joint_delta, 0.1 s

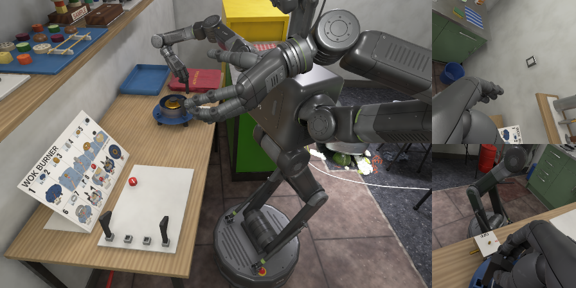R joints 28 96 -51 61 123 -110 -128, 149 -645 222, -29 -4 -96, -14 99 1, 8, tips 13 34 124, 23 56 125, 4 57 125, -10 43 56, -22 42 51. L joints 17 124 31 124 -80 50 -29, 378 215 684, 68 -72 -16, -63 -68 36, 96, tips 15 12 123, 21 -106 124, 4 -106 125, -13 -107 122, -28 -104 102. Torso joints 381. Base. Camera 527 593 901, -30 -67 -68, -91 42 -1

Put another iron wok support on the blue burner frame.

R487475488508465527460492t507531486i497485493m502485492r500499500l500500500 L501499499500500501500500 B500500500
